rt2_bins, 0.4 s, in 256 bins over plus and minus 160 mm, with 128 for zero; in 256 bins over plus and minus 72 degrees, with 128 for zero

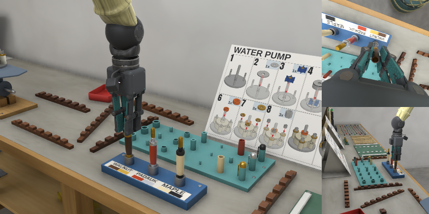R 689 -175 133, 0 0 -100, -17 98 0, 20. Base. Camera 185 -852 509, 63 69 -37, 74 -67 0

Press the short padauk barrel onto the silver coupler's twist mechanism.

0 128 128 135 128 128 128 210 128 128 128
